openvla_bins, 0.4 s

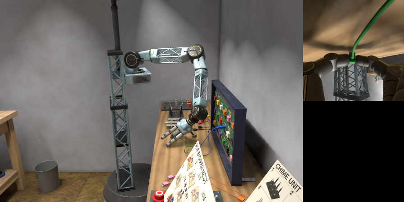R 159 256 1722, -54 64 54, -61 15 -78, 7, tips 0 -19 158, 30 113 166, 0 12 159, -30 108 171. Base. Camera 753, -5 -96 -28

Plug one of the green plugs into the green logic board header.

125 90 107 129 118 124 0 128 128 128 128 120 133 128 127 127 128 124 130 128 128 128
